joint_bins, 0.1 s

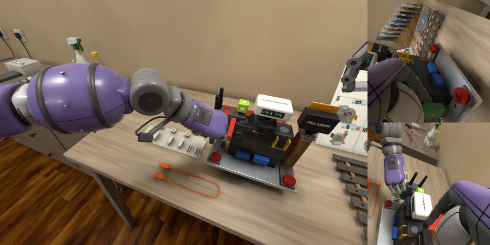R joints 148 82 -75 117 114 -87 3, 393 -279 329, 1 0 -100, 77 64 1, 22, tips 15 21 124, 15 72 125, 6 43 74, -10 40 66. L joints 117 33 -88 111 -93 40 135, 491 -79 136, 50 -25 -83, 38 92 -5, 11, tips 15 -28 125, 15 -65 126, 7 -44 72, -10 -40 66. Torso joints 370. Base. Head 0 40. Camera 189 0 439, 77 0 -64, 0 -100 0

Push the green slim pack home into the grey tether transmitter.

128 128 128 128 128 128 128 58 128 128 128 128 128 128 128 128 128 128 128 128 128 131 128 134 124 128 133 29 128 128 128 128 128 128 128 128 128 128 128 128 128 128 128 128 128 128
